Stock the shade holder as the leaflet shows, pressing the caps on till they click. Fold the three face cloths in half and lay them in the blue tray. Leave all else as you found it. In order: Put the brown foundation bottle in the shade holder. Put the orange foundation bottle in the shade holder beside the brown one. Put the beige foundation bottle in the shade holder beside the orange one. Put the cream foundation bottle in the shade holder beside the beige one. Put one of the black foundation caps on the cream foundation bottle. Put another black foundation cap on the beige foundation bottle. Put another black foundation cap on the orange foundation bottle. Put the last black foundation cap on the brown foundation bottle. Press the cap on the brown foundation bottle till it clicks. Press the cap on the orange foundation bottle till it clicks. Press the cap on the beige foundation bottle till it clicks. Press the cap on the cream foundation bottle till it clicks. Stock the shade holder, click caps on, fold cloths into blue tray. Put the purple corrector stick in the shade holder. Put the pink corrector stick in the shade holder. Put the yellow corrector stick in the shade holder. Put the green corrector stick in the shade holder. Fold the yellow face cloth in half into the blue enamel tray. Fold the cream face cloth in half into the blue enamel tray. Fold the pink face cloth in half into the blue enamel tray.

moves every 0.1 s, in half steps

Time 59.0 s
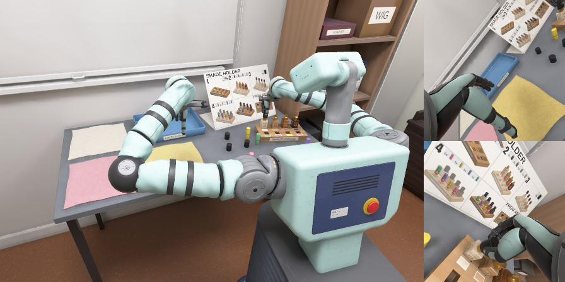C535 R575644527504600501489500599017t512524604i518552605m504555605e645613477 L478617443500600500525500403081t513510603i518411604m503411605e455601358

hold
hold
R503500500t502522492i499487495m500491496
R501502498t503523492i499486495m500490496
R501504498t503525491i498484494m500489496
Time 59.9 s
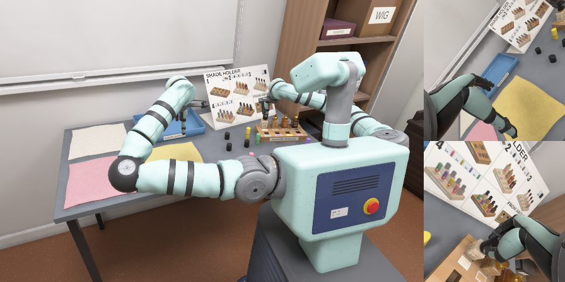C535 R575646527504600501489500599016t513524604i517552605m503554605e646614477 L478617443500600500525500403081t513510603i518411604m503411605e455601358

R501504498
R501504498
R504502498
R504502498
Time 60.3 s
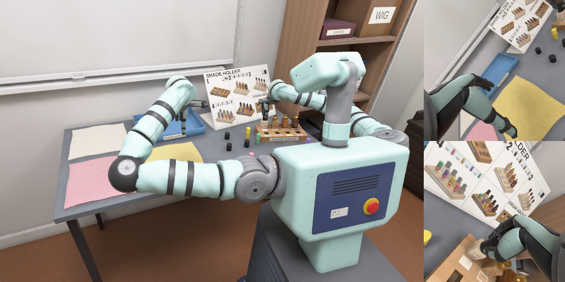C535 R575648527504600501489500599016t513524604i517552605m503554605e646615477 L478617443500600500525500403081t513510603i518411604m503411605e455601358

R501504498t502526489i500483493m501489495
Rt502530487i500481492m501488495
Rt503533485i500479491m501486494
R504502498t503534483i500478490
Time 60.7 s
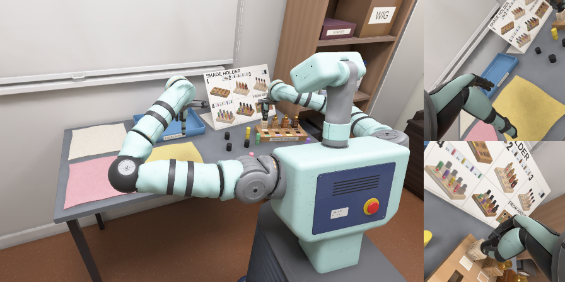C535 R574648527504600501489499599015t513524604i518551605m502554605e645615477 L478617443500600500525500403081t513510603i518411604m503411605e455601358

hold
Ri498482491m502485493
R503504500t503532484i497486493m503483492
R503506500
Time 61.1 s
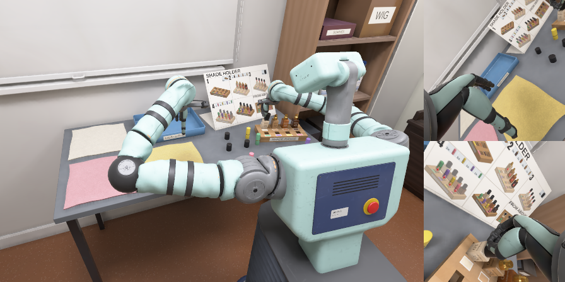C535 R574648527504600501489500599000t514536601i518542601m503552604e645615477 L478617443500600500525500403081t513510603i518411604m503411605e455601358

R504506498t503524487i499486494m501488496
R505502497t503513493i496490496
Rt502503500i497496499m499496501
Rt502497503i499498500m500498501
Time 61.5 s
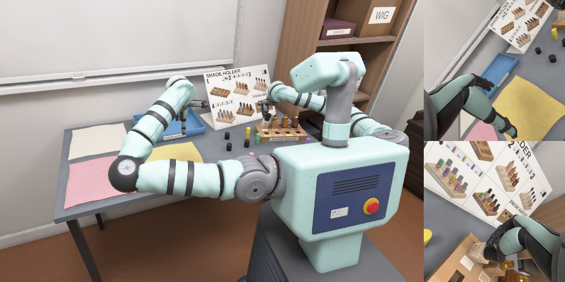C535 R575649527504600501489500599000t511547596i517536600m503545603e646616477 L478617443500600500525500403081t513510603i518411604m503411605e455601358

Rt503501501i500498500m501496500
Rt504505498i500495498m501495498
Rt504506497
R501498496t502496501i500503501m500502499
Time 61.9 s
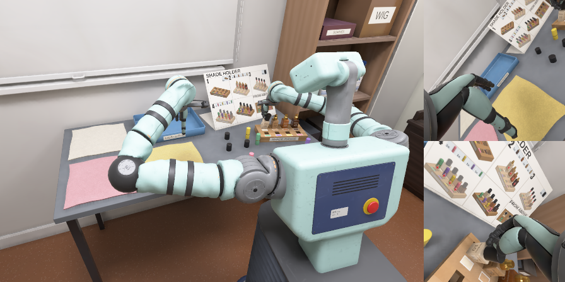C535 R575649527504600501489500599000t512547597i518536601m503545603e646616477 L478617444500600500525500403081t513510603i518411604m503411605e455601358

R498496496t501478506i501516504m500514502
R497494497499500504500t501465508i501529505m500519502
R496494499498500509500t501465508i501525504
R497494497t501470504i499519502m500513501
